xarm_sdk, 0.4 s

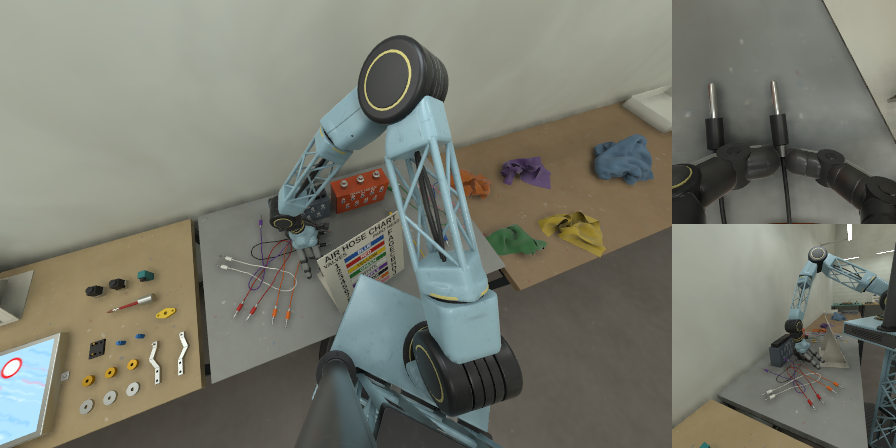R 284 438 6, 10 -30 -95, -90 -44 4, 3, tips 0 -16 158, 30 120 161, 0 11 160, -30 122 159. Camera -1 229 867, 42 19 -89, 40 -92 0
arm.set_servo_cartesian([284.0, 437.6, 6.3, 177.5, -18.1, -63.1])
arm.set_gripper_position(17)
arm.move_thumb(0.0, -15.5, 158.3)
arm.move_index(30.3, 119.7, 161.4)
arm.move_middle(0.0, 10.7, 160.1)
arm.move_ring(-30.3, 122.2, 159.3)

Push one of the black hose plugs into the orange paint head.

arm.set_servo_cartesian([284.1, 437.9, 9.3, 177.8, -18.2, -63.1])
arm.set_gripper_position(0)
arm.move_thumb(0.0, -9.8, 155.5)
arm.move_index(30.3, 119.7, 160.4)
arm.move_middle(0.0, 1.9, 155.8)
arm.move_ring(-30.3, 120.2, 161.3)
